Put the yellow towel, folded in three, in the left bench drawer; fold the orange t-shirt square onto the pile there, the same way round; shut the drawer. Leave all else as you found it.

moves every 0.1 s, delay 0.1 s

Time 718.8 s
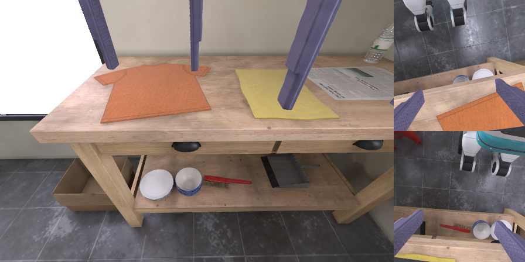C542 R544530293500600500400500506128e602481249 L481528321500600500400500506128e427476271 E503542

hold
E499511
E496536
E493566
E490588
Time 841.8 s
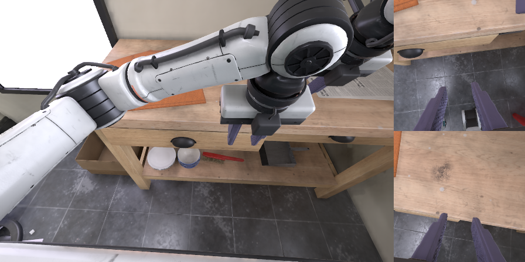C552 R561573335501591542600500498044e621537270 L527583306503597522600498496044e457548304 E503552

L503495497e504491500
hold
L500500500
hold
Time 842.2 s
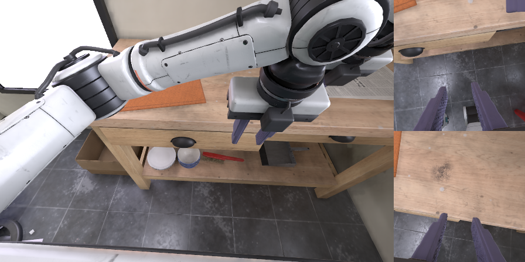C552 R561573335501591542600500498044e621537270 L528580305501598521600500494044e459543304 E503552

B499500504
B499500515
B500500530
R498500501 B501500545
L498500501 B500500557
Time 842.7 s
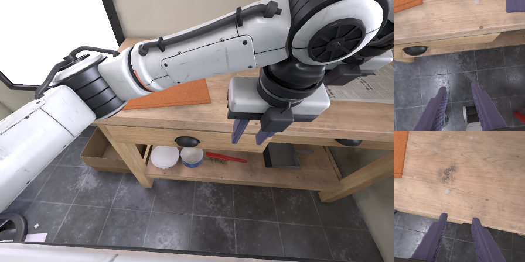C552 R561572335501590543600500498044e621537270 L528580305501598521600500494044e459543305 E503552

B500500564
B500500568
B500500567
B500500562
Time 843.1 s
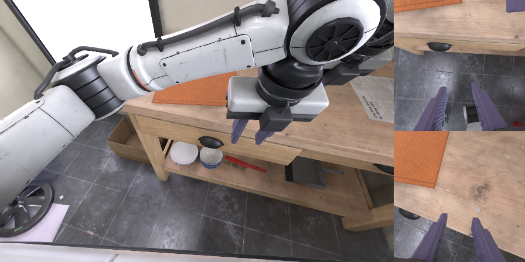C552 R561572335501591542600500498044e621537270 L528580305501598521600500494044e459543305 E503552

B500500554
B500500542
B500500527
L501500500 B500500511
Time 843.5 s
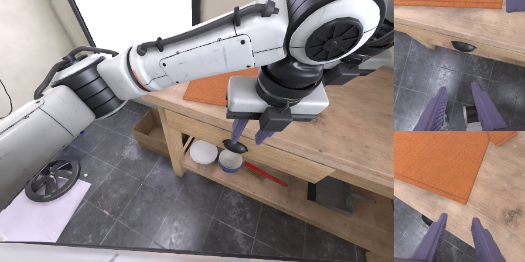C552 R561573335501591542600500498044e621537270 L528580305501598521600500494044e459543304 E503552

R502500499 L502500499 B505500500
B516500492
B528500487
B539499482
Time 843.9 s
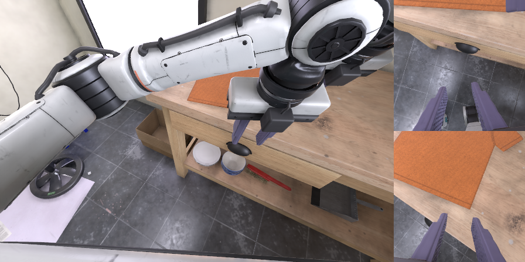C552 R561572335501590543600500498044e621537271 L528580305501598521600500494044e459543305 E503552

B549499479
B556499476
B560499473
B563498471
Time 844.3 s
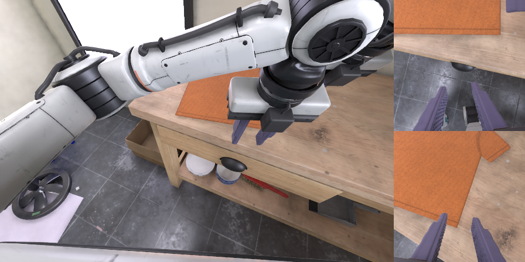C552 R561572335501590543600500498044e621537270 L528580305501598521600500494044e459543305 E503552

B563498471
B561498473
B556499475
B549499478
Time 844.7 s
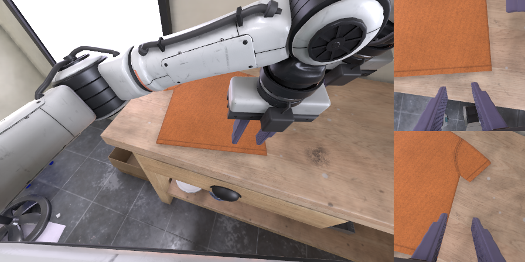C552 R561573335501591542600500498044e621537269 L528580305501598521600500494044e459543304 E503552

B541499481
B531499486
B519500491
hold
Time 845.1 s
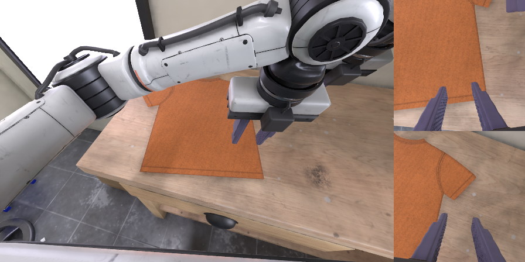C552 R561573335501591542600500498044e621537269 L528580305501598521600500494044e459542304 E503552

hold
hold
hold
hold
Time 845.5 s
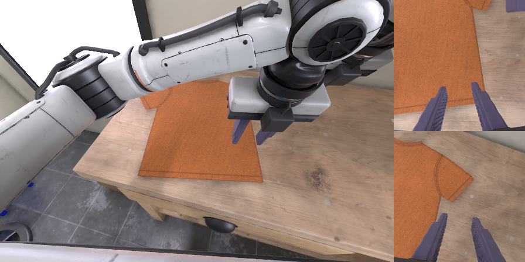C552 R561572335501590543600500498044e621537270 L528580305501598521600500494044e459543305 E503552

hold
hold
E497500
E490500
E486500
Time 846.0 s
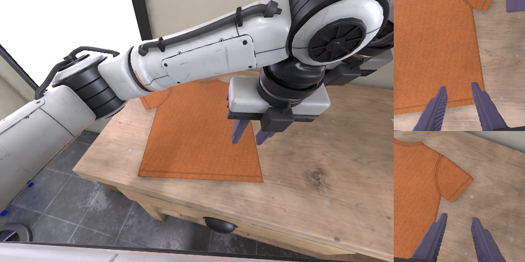C552 R561573335501591543600500498044e621537270 L528580305501598521600500495044e459543304 E503552

hold
hold
hold
hold
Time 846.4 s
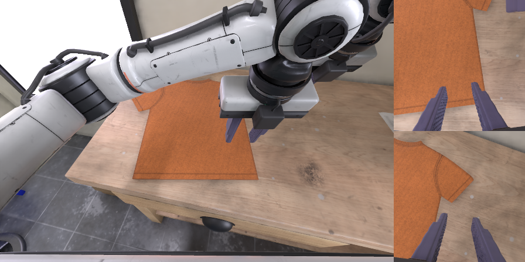C552 R556573338499591542600500503044e619537276 L524580306500598521600500499044e456543302 E500552

hold
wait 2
R500504508 L503503498
R500509517 L505506496e502495500
R500513522 L507508495e502494500
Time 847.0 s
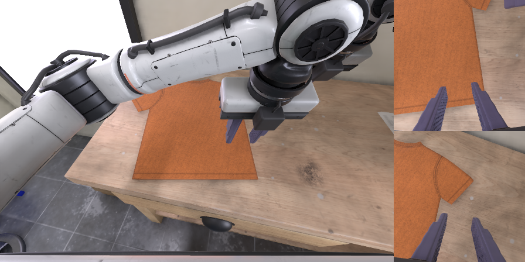C552 R556573340499591543600500503044e618537276 L525581306500598521600500500044e456543302 E500552

R499513524 L507509495e502494500
R499514526500501500500 L508510494e502493500
R499516527 L508511495e502490500
R500516527 L508511495e502489500
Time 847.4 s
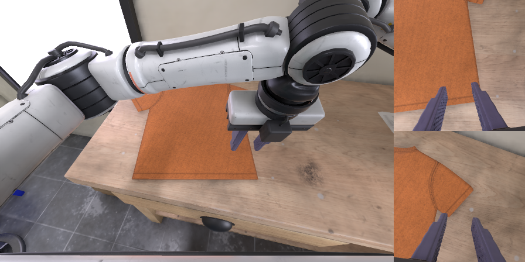C552 R556580351499591541600500502044e615539280 L528585303500598521600500500044e457539302 E500552

R500516526501501500500 L508512494e504490500
R500517525 L508513494e504492499
R500517523 L507513495e503490499
R500517521 L506513496
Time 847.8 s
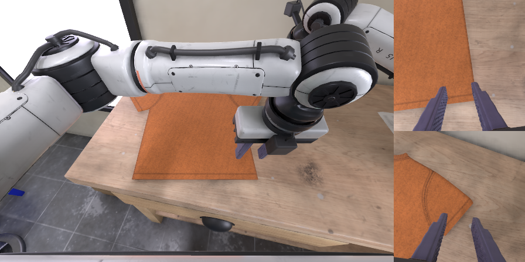C552 R556588363500591542600500501044e610542284 L532591301500598521600500500044e459535302 E500552

R499517518501501500500 L504513496
R500516515 L503513497
R500515512 L502513498
R500514509 L502512499
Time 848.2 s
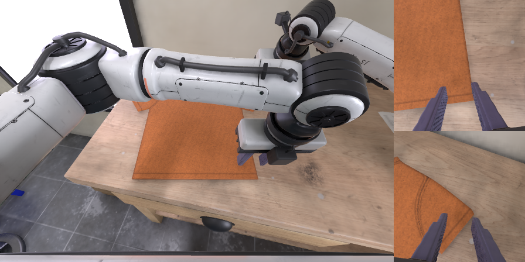C552 R556595370500591542600500500044e606545287 L534597299500598521600500500044e460535301 E500552

R500515507 L501512499
R500514505500501500500 L500512499
R500512504 L500511499
R500510503 L500510500
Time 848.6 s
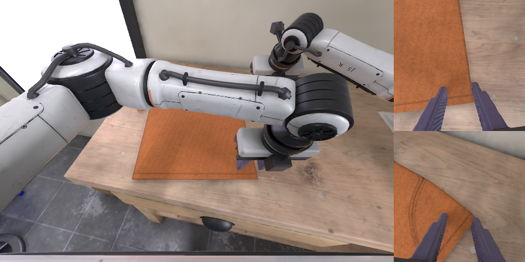C552 R556601373500591542600500499044e604548288 L534602299500598521600500500044e461538301 E500552

R500509502 L500509500
R500508501 L500507500
R500507501 L500506500
L500504500
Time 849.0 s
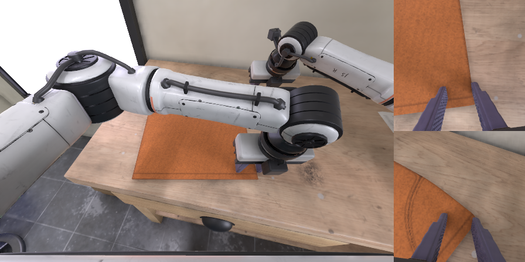C552 R556605374500591542600500499044e603550288 L534605299500598521600500500044e461540301 E500552

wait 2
R499502500500500500490 L499502500500500500490
R498502500500500500490 L498502500500500500490
R498502500500499500490 L498502500500500500490
R498502500500500500493 L498502500
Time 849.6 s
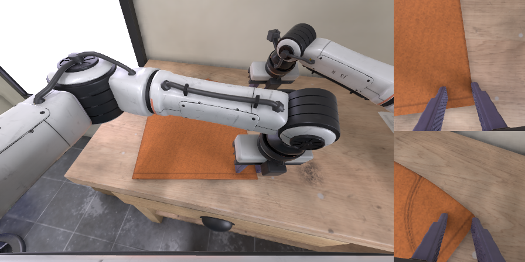C552 R555605374500591542600500499034e603550289 L534606299500598521600500500044e460541301 E500552

R498502500 L498502500500500500490
R498502500499500500490 L498502500500500500490
R499502500 L498502501
R499502500500500500495 L498502501499500500496
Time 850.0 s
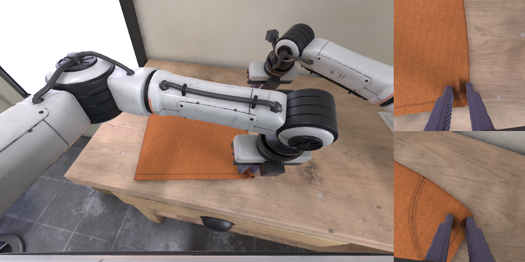C552 R554605374501591542600500499024e603550289 L533606299500598521600500499024e460541301 E500552

R498502500 L497502500
R498502500500500500497 L498502500500500500496
R498502500 L498502501
R498502500499500501495 L498502501500500500496
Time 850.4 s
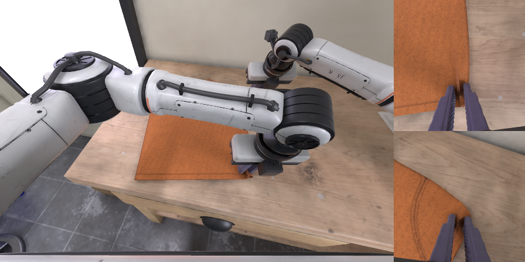C552 R554605374501590543600499499016e602550289 L532606299500598521600500499016e459541302 E500552

R498502500 L497502501
R498502501500500500497 L497502500500500500497
R498502500
R498502500500500500497 L498502500500500500497
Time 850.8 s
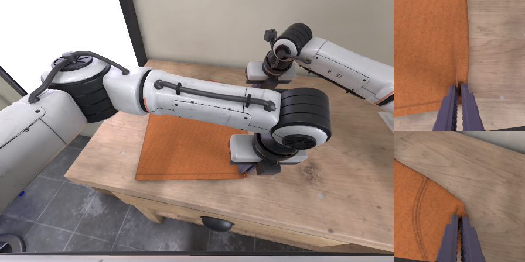C552 R553605374500591542600500499007e602550289 L531606299500598521600500499008e458541302 E500552

R498502500 L497502500
hold
R498502500 L497502500
R498502500
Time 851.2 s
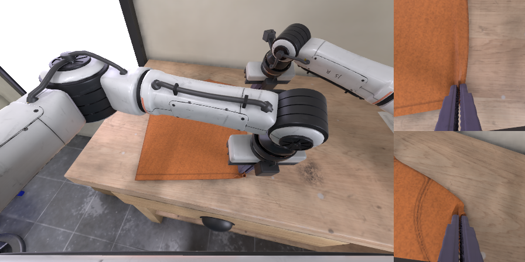C552 R552605374500591542600500499003e602550290 L531606299501598521600500499004e457541302 E500552

R497502500500500500490 L497502501499500501490
L497502501
L498502500500500500500
R499502501
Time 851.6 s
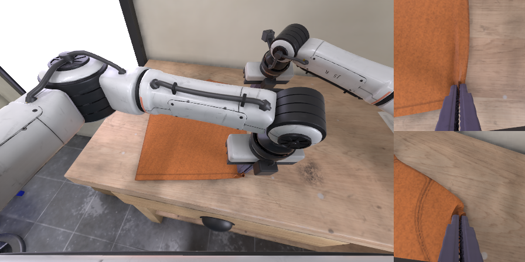C552 R552605374501590543600500499003e601550290 L530606299500598521600500499004e457541302 E500552

hold
hold
R499497500 L499500500
R497492500 L499498500500500500500
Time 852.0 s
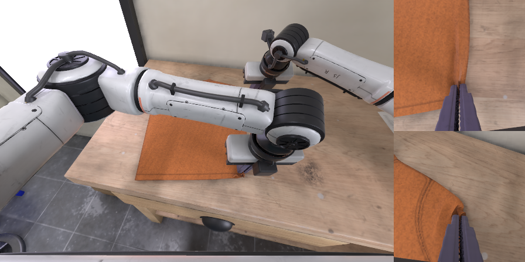C552 R552605374501590543600500499003e601550290 L530606299501598521600500499004e457541302 E500552

R496488501500500499500 L499497500500500499500
R496486500500500498500 L499495500
R495486500 L498495500500500499500
R494486500500500499500 L498495500500500498500
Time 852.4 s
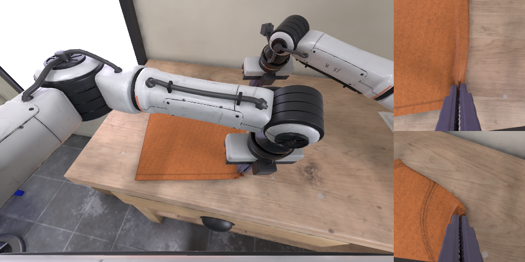C552 R550601374502591542600498499003e600548291 L530605299501598521600499500004e456540302 E500552

R492486501500500498500 L498494501
R491486500 L498494501500500499500
R490486500500500498500 L498495500500500499500
R489485500 L498495499500500498500
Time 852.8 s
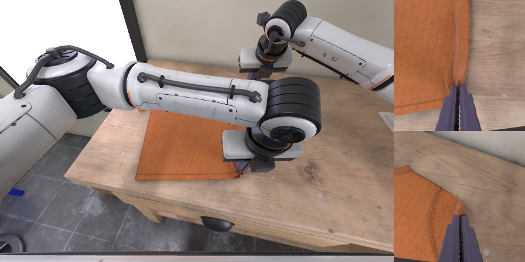C552 R547595374504590542600496499003e597545293 L529602299503598521600497500004e454540303 E500552

R487485500500500498500 L497495500500500498500
R485484500500500497500 L496494500500500498500
R482484500500500497500 L495494500499500497500
R479483500500500497500 L494494500500500497500
